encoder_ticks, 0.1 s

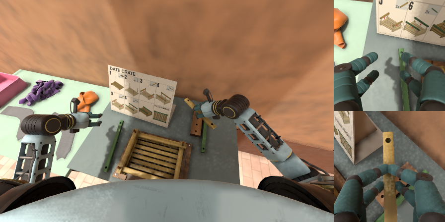R joints 4 43 -21 127 39 -72 98, 459 -166 977, 49 32 -81, 54 -84 -1, 0, tips 19 -6 127, 19 4 126, -19 16 131, -19 -15 131. L joints -27 27 26 134 42 -79 85, 401 359 985, 57 -9 -82, -15 -99 0, 38, tips 19 27 131, 19 -27 131, -19 -27 131, -19 27 131. Torso joints 802. Base. Head 0 57. Camera 121 0 1488, 54 0 -84, 0 -100 0
2098,2536,1805,3492,2495,1230,3162,0,19,-6,127,19,4,126,-19,16,131,-19,-15,131,1746,2359,2345,3577,2521,1154,3011,38,19,27,131,19,-27,131,-19,-27,131,-19,27,131,802,0,0,2048,2047,2701

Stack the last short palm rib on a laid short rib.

2099,2536,1805,3492,2495,1230,3161,0,19,7,121,19,-14,115,-19,-15,113,-19,16,113,1746,2359,2344,3577,2520,1154,3011,38,19,27,131,19,-27,131,-19,-28,131,-19,27,131,802,-9,2,2039,2047,2701
